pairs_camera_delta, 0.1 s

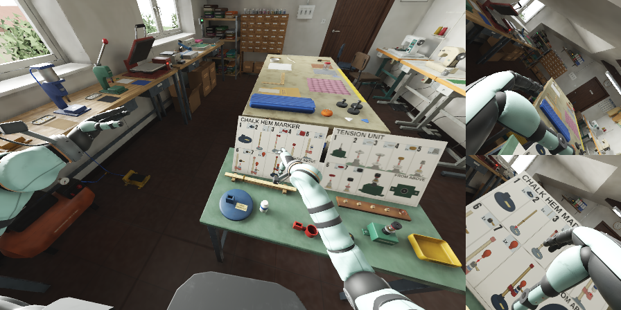R 199 36 675, -8 32 95, 1 -95 32, 81, tips 13 -10 103, 18 89 104, 3 90 105. L -285 -98 397, 90 -39 21, 40 53 -74, 81, tips 13 10 103, 18 -89 104, 3 -89 105. Base. Camera 667, -1 -72 -69

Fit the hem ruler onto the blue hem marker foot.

R: position x=-47 y=+15 z=+3 rotation rx=-12.0 ry=-5.0 rz=+11.8 thumb thumb_x=+0 thumb_y=+0 thumb_z=+0 index index_x=+0 index_y=+0 index_z=+0 middle middle_x=+0 middle_y=+0 middle_z=+0 | L: position x=+0 y=+0 z=+0 | base forward=+0 left=+0 turn_left=+0.0
